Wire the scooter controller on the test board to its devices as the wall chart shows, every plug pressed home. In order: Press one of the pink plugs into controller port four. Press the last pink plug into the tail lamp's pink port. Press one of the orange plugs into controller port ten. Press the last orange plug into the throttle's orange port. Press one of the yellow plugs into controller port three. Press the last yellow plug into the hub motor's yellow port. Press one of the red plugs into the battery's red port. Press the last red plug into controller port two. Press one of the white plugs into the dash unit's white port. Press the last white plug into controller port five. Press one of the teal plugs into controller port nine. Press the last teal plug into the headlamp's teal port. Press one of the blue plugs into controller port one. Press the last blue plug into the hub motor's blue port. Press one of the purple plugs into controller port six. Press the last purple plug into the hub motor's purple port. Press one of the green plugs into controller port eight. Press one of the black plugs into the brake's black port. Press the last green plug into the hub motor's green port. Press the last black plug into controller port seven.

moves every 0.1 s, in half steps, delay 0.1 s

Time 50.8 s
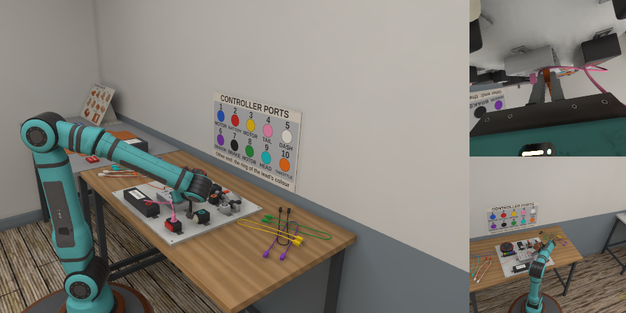C519 R444661585454553571416500446012

R496478500
R489480510
R485486516
R477494509
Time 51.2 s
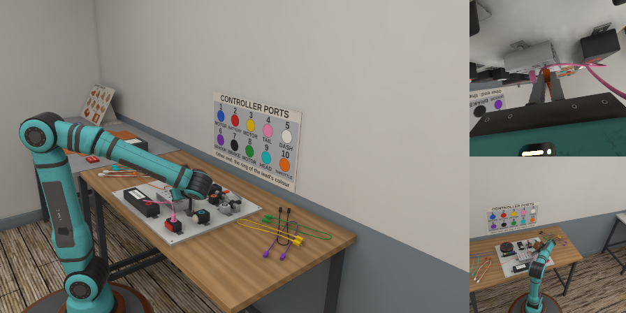C519 R444659585454554571416500446012

R478498493
R490498475
R505498467
R521498475
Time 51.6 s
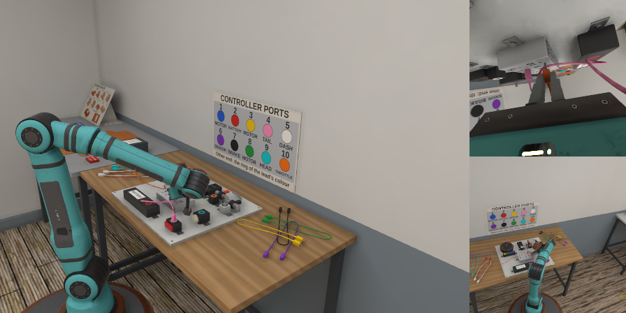C519 R441659585454553571416500446012

R529498488
R530498505
R523498520
R509498530
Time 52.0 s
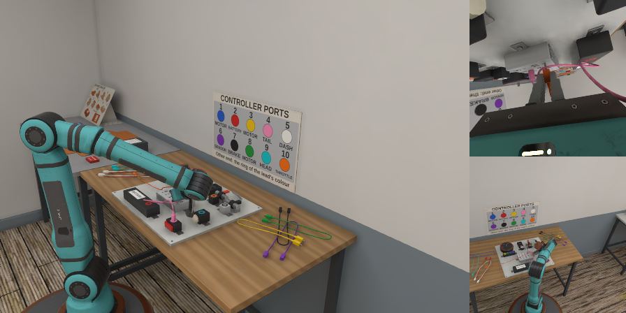C519 R445659583454553571416500446012

R493498533
R477498524
R468498512
R477498495
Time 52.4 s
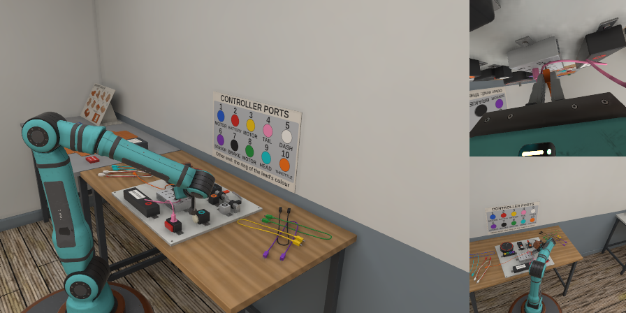C519 R445659587454553571416500445012

R493498481
R503498481
hold
hold
